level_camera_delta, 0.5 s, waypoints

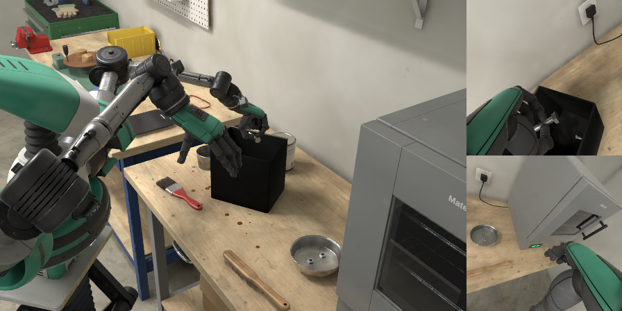R -51 556 886, 0 100 0, 97 0 -23, 96, tips 15 -12 123, 21 106 124, 4 106 125, -13 107 122, -28 104 102. L 68 780 1380, 3 100 -6, -87 -1 -49, 0, tips 17 -35 106, 19 -54 108, 7 -45 63, -10 -42 56, -22 -42 51. Camera 1014, 0 52 85, 100 0 0

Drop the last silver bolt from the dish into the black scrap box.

R500500500 L487520527500500500501t501496498i501505497m500500500r500500500l501500500
